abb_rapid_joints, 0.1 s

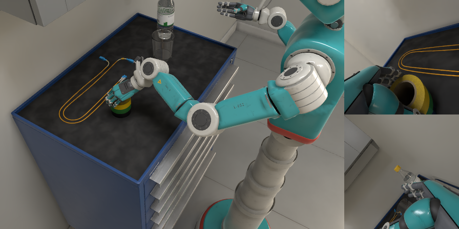R joints -11 23 22 140 51 -40 94, 328 -183 216, 61 77 17, 79 -58 -22, 63, tips 10 -8 81, 14 69 82, 3 70 83, -8 70 80, -19 69 68. L joints 48 22 -35 72 1 -76 86, 485 199 56, 34 -12 -93, -55 -83 -9, 58, tips 9 6 82, 14 -61 83, 3 -63 83, -8 -61 81, -18 -57 72. Torso joints 490. Camera 50 700 726, 30 -59 -75, -87 -49 4
T_ROB_R: MoveAbsJ [-11.3,22.8,22.3,139.6,50.8,-40.3,93.7], vmax, fine, tool0;
T_ROB_R: g_MoveTo 63.4;
T_ROB_R: Set_thumb [9.8,-7.6,81.3];
T_ROB_R: Set_index [13.9,69.4,82.1];
T_ROB_R: Set_middle [2.6,69.8,82.7];
T_ROB_R: Set_ring [-8.3,70.1,80.3];
T_ROB_R: Set_little [-18.6,68.6,67.6];
T_ROB_L: MoveAbsJ [47.7,22.3,-34.9,71.9,1.3,-76.1,86.5], vmax, fine, tool0;
T_ROB_L: g_MoveTo 58.1;
T_ROB_L: Set_thumb [9.3,6.2,81.6];
T_ROB_L: Set_index [14.1,-60.8,83.2];
T_ROB_L: Set_middle [2.7,-62.9,83.4];
T_ROB_L: Set_ring [-8.2,-61.0,80.8];
T_ROB_L: Set_little [-18.0,-56.8,72.5];
Set_torso [489.9];

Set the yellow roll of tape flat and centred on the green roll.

T_ROB_R: MoveAbsJ [-11.4,22.8,22.4,139.7,50.8,-40.2,93.7], vmax, fine, tool0;
T_ROB_L: MoveAbsJ [49.1,23.8,-36.6,73.7,3.3,-77.9,87.2], vmax, fine, tool0;
T_ROB_L: g_MoveTo 63.4;
T_ROB_L: Set_thumb [10.3,13.2,77.6];
T_ROB_L: Set_index [14.1,-72.8,80.2];
T_ROB_L: Set_middle [2.7,-74.9,80.4];
T_ROB_L: Set_ring [-8.2,-75.0,77.8];
T_ROB_L: Set_little [-18.0,-68.8,67.5];
